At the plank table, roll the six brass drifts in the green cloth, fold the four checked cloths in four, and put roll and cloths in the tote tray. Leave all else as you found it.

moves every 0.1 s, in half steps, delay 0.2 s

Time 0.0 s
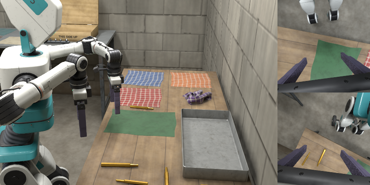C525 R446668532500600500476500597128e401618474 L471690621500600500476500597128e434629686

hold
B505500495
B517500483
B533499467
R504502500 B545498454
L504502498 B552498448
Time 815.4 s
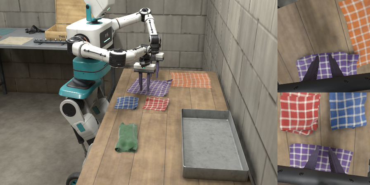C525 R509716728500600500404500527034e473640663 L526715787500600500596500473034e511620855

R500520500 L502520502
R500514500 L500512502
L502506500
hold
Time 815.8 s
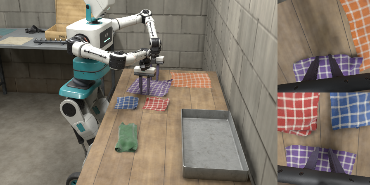C525 R509720728500600500404500527034e473643663 L526721788500600500596500473034e512623855

hold
R500504500500502500497 L500504500500502500497
hold
hold
R500504498500500500508 L500504502500500500508
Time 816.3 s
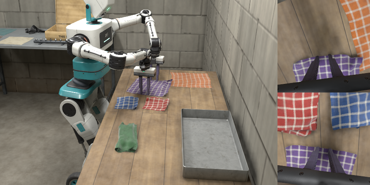C525 R509721728500600500404500527034e473643663 L526721788500600500596500473034e512623855

L500504502500500500497
R500504500500500500497
hold
L500504500500500500496
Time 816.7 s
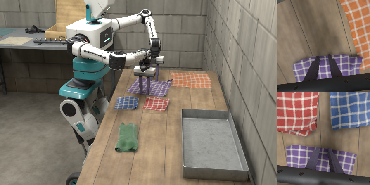C525 R509721728500600500404500528031e473643663 L526721788500600500596500472031e511623855

R500504500500500500496
R500504500500500500508 L500504500500500500497
hold
R500504498500500502497 L500504502500500500497
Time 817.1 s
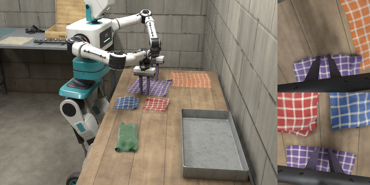C525 R509721728500600500404500528031e473643663 L526721788500600500596500472027e511623855

hold
R500504500500500500500 L500504500500500502497
R500504500500500500497
L502504500500500500497
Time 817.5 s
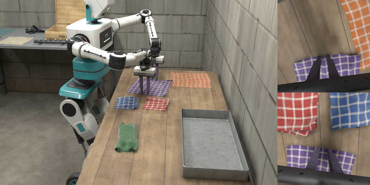C525 R509721728500600500404500528025e473644663 L526720788500600500596500472021e511623855

R500504498500500500497
L500504502500500500497
R500504500500500500497
L500504500500500500497
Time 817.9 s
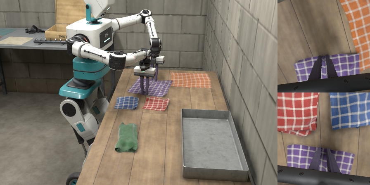C525 R509721728500600501404500528019e472644663 L526720788500600500596500472016e511623855

R500504500498500500497
L500504500502500500497
R500504498500500500497
L500504502500500500497
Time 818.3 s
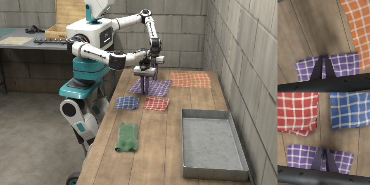C525 R509721728500600500404500528014e473644663 L526720788500600500596500473010e511624855

R500504498500500500497
hold
R500504500500500502497
hold
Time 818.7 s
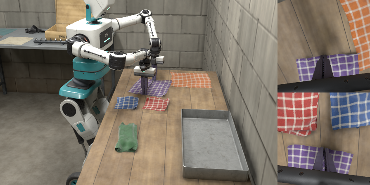C525 R509721728501600500404501528006e472644663 L526720788500600500596500473002e511623855

L500504500500500500508
hold
hold
hold
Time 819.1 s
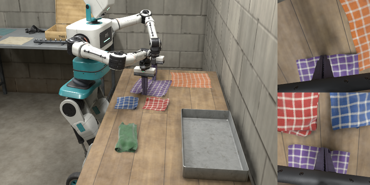C525 R509721728500600500404500528002e473644663 L526720788500600500596500473002e511623855

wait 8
R500502500 L500502502500500500490
hold
hold
hold
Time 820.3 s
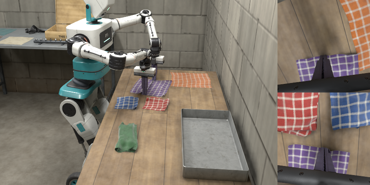C525 R509721728500600500404500528002e473644663 L526720788500600500596500473003e511623855

hold
hold
hold
R500490500 L498490500
R498478498500498500500 L496478500
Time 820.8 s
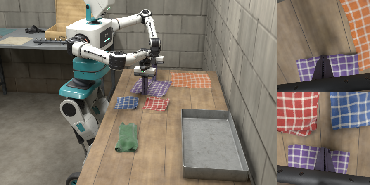C525 R509721728500600500404500528002e473644663 L526720788500600499596500473002e511623856

R498466498 L494466501500498500500e494478501
R498460498500498500500 L492460501
R498454498500498500500 L490456501502496500500
R496452498500498500500e500468496 L490454499
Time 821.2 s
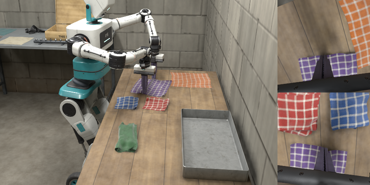C525 R509717728500600500404500527002e472642662 L526717788500600500596500473002e510621856

R496452498500496500500 L488452499500496502500
R494454499498494500500 L486452500500496502500
R492454497498494500500 L484454502500496500500
R494454497500496500500 L482454500500494500500
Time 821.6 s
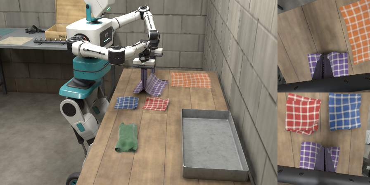C525 R508706728500600501403500525002e472635661 L523706788500600500597500476002e508616858

R494454497500496500500 L480454500500494500500
R492456499500494500500 L480454500500494500500
R488456499500494500500 L478456501500494502500e486476504
R484458498500494502500 L476460501500494502500
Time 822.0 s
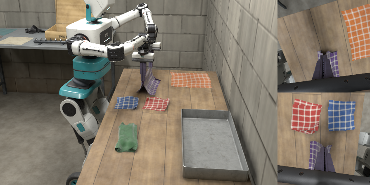C525 R507695727500600500402500521002e471631661 L519695788500600500598500479002e506612860

R480466498500494502500 L468466502502494500500
R474472499500494500500 L462472502500494500500
R468480500 L456480503
R466486502500496500500e491484493 L454486501500496502500
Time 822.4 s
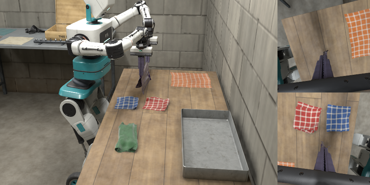C525 R503686727500600500401500516002e470627660 L514686788500600500599500484002e503608862

R464490502500494500500 L452492502500494502500
R462494500 L452492502500496500500
R464494500500496502500 L456494503500496500500
R470494501 L462496502500496502500e492486501
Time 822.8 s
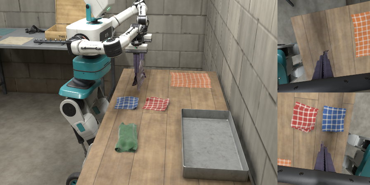C525 R496683727500600500401500512002e467624658 L503683789500600500599500488002e501605863

R476496501500498500500 L470496501500496502500
R482496500500498500500 L476496503
R490498501 L486498502
R496500500
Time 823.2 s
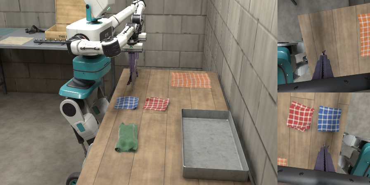C525 R489682727500600500401500510002e466623656 L495682789500600500600500490002e499602863

hold
hold
L500500500
hold
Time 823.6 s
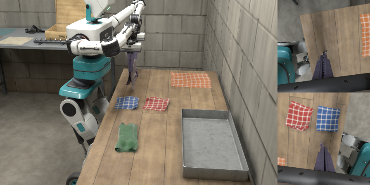C525 R487681727500600501400500510002e466623656 L493681790500600500600500491002e499602864

hold
hold
hold
hold
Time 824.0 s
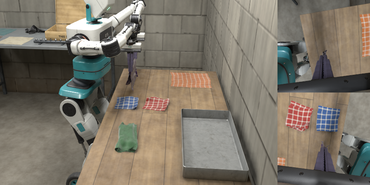C525 R487681727500600501400500510002e466623656 L493681789500600500600500491002e499602864

hold
hold
hold
hold
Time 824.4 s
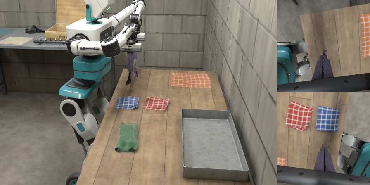C525 R487681727500600501400500510002e466623656 L493681789500600500600500490002e499602864

hold
hold
hold
hold
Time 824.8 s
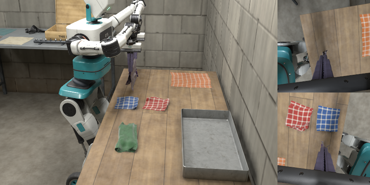C525 R487681727500600501400500510002e466623656 L493681789500600500600500490002e499602864

hold
hold
hold
hold
hold
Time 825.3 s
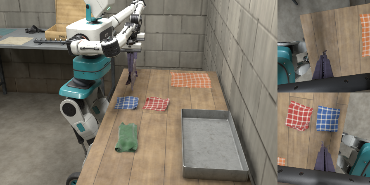C525 R487681727500600501400500510002e466623656 L493681789500600500600500490002e499602864

hold
R500502500
R506510499498498502500 L506508499500498502500
R512518499499498506500 L512518499501498506500
R518528498501500510500 L518528498501500510500
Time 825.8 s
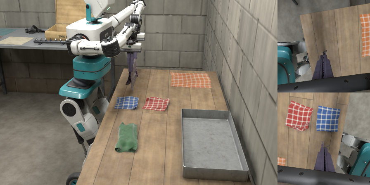C525 R488682727500600500400500510002e466623656 L493682789500600500600500491002e499602864

R522534497501500512500 L520536498501500512500
R524536499501500510500 L522538497501500510500
R524538499501500510500 L524536499501500510500
R524536497501500510500 L526536499501500510500
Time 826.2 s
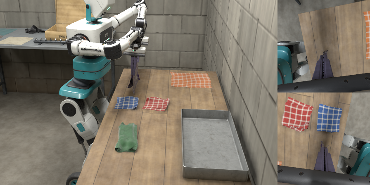C525 R492688727492600501401492509002e468627657 L497688789492600501599508491002e502606862

R526534497501500510500 L528536499499500510500
R530532497501500508500 L530532497499500508500
R532532498501500508500 L532530496501500508500e514514482
R532530498501500510500 L532530496501500510500e514512482
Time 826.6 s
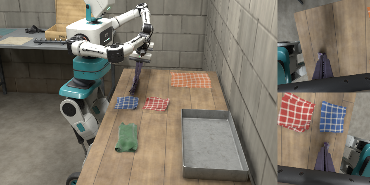C525 R497696726484599502402483509002e471633660 L503696789484599501598516491002e506612861

R532530496501500510500 L532530498501500510500
R532530496501500508500 L532530498501500508500
R532530496501500508500 L532528496501500508500
R534528496499500508500 L532528496501500510500
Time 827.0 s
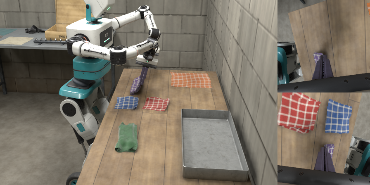C525 R504702726477597503403477509002e474637664 L510702788477597502597523491002e509616857

R534528498499500508500 L534528498501500510500
R536528498501500508500 L534528498501498508500
R534528496501500508500 L534526496501498508500
R534526496501500508500 L536526496501500508500
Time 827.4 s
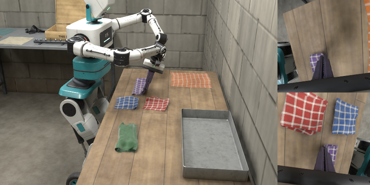C525 R512709725469595503405469509002e478641671 L518709787469595503595531491002e512621852

R536524498501500508500 L536526498499500508500
R534524498501500508500 L534524498499500508500
R532522496 L532522496501500506500e510514469
R530518497500500502500 L526518497500500504500
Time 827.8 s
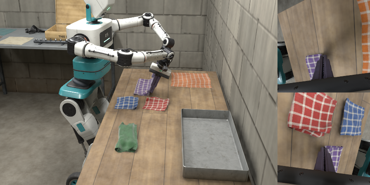C525 R520715724462592504408462508002e482645680 L525715787462593503592538492002e515627847

R522512497498500504500 L522512497500500502500
R512506501 L512506499
hold
R500500498500500498500
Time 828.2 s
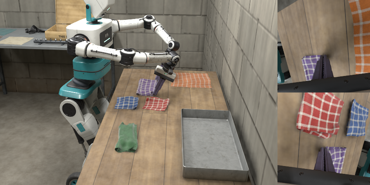C525 R525718724459591504409459509002e484647691 L531719786459591503591541492002e517630841

hold
hold
R508500499499500494514e497488488 L506500501499500494514
R512502499498500486500 L512502501501500488500
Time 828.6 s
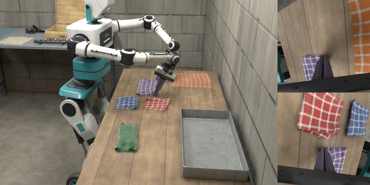C525 R525719724460591504409459509002e484647691 L531719786460591503591540492002e517630841

R514502498500500484500 L516502498500500484500
R516500498500500484500 L516500498498500484500
R518500500498500484500 L518500498498500484500
R520502500498500484500 L520502498498500484500
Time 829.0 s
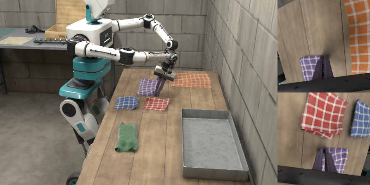C525 R528719723469595503405468509016e484645687 L534719786469595503594532491012e517629842

R522502497500500484500 L522502499498500484500
R520502498500500486500 L520502498498500486500
R512500501499500492500 L512500499499500492500
hold
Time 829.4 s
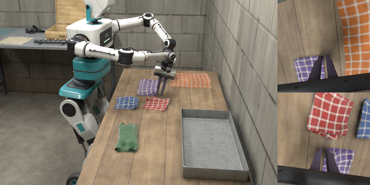C525 R532719723481598502402480509016e483644682 L538719785480598502598520491016e516627845

hold
hold
R500480500500500496520 L500480500499500494520
R500458500499502490500 L502458498499502490500e491466511
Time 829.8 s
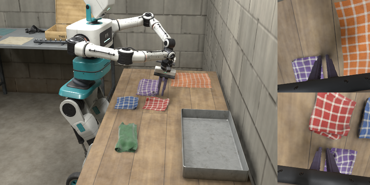C525 R533719723483598502402483509016e482643682 L539719785482598501598518491016e516626845

R488450503499508488500 L507452493499508490500
R475460509501516490500 L509460489497516492500
R465474514501524494500 L511474487497524494500
R458484517500530496500 L511484489498530496500
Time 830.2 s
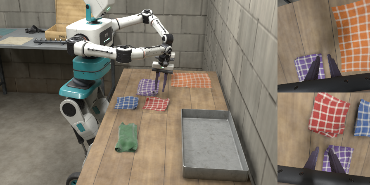C525 R532711724490599501401490513036e481639677 L540711784489599501598511487036e514621847

R454490517500534496500 L509490487496534496500
R454492517500534496500e485488474 L509492487496534496500e500502500
R452492520500532496500e487486477 L510490485496532496500e501494492
R452492520502532498500e488492479 L512490484496532496500
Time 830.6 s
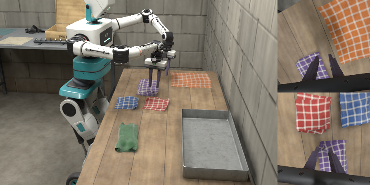C525 R522707728495600503407494536036e477637669 L542708781492600500593507464036e514620846

R452490518502534498500e490492485 L512492484496532496500
R452490518500534496500 L510494485496532498500
R454492517500532496500 L508494485496532498500
R456492519502532496500 L506492483496530496500
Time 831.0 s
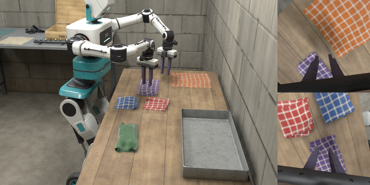C525 R512705732500600504419497558036e474634665 L544706778494600499581504442036e515620844

R462494522502532496500 L502494484498530496500
R473498525500532496500 L500496480498532496500
R483502526500532498500 L495500476498532498500
R489504525502532498500 L491502475500532500500
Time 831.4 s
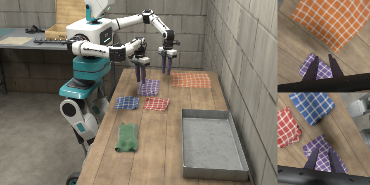C525 R503704736504600504433500574036e473633663 L545704775496600497567501426036e515621842

R495504529504532496500 L487504471500532500500e505498475
R497506530502532496500 L482506470500532498500
R497506530502532498500 L481506472500532498500
R499506530502534496500 L481506472500532500500
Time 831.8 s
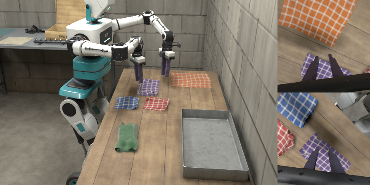C525 R501705743509600503456501590036e476633667 L543705768496600498544500410036e517621838

R501506530502534496500e516498532 L482506470500532500500
R499508530502532496500e513494529 L482508470500532500500
R499508530502532496500e514500531 L481508472500532500500e503504473
R499506530502532496500e514504533 L481506472500532500500e503500473
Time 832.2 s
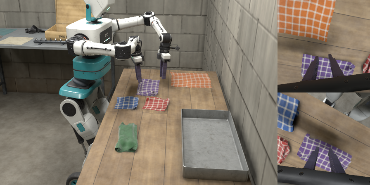C525 R501706749512599501480501598036e479633674 L539706762496600499520500402036e518622832

R499504530502530496500 L482504470500532498500e503502473
R497506529502528496500 L483506474500528498500e502504480
R500504516502518498500 L490504485498516500500e501500488
Le500498498
